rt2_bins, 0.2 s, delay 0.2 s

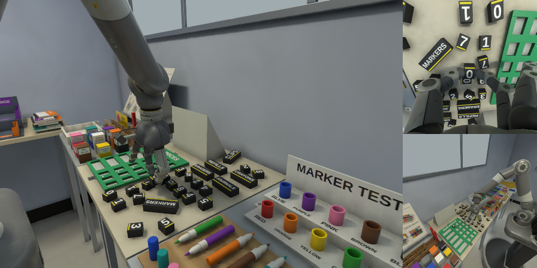R 486 139 915, 1 8 -100, 15 99 8, 22, tips 0 -24 175, 30 116 164, 0 21 177, -30 116 164. Base. Camera 152 -437 1253, 64 70 -32, 73 -68 -3

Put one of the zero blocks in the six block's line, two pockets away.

0 156 152 128 128 127 130 243 128 128 128 128 124 130 128 128 128 128 126 130 128 128 128
